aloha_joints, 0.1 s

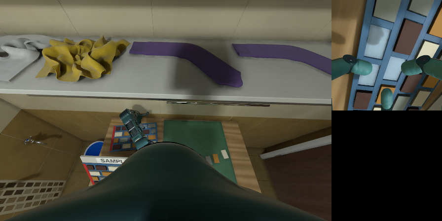R joints -34 20 75 -23 -73 -137, 462 215 58, -15 -2 -99, -98 14 14, 46, tips 0 -32 136, 27 16 136, -27 16 136. Torso joints 779. Base. Head 0 57. Camera 100 0 861, 54 0 -84, 0 -100 0
[-0.587, 0.355, 1.313, -0.404, -1.279, -2.392, 0.31, 0.000, -0.032, 0.136, 0.027, 0.016, 0.136, -0.027, 0.016, 0.136, 0.779, 0.000, 0.000, 0.000, 0.001, 1.000]

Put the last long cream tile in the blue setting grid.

[-0.497, 0.314, 1.382, -0.434, -1.366, -2.357, 0.31, 0.000, -0.032, 0.136, 0.027, 0.016, 0.136, -0.028, 0.016, 0.136, 0.779, 0.000, 0.000, 0.000, 0.004, 1.000]
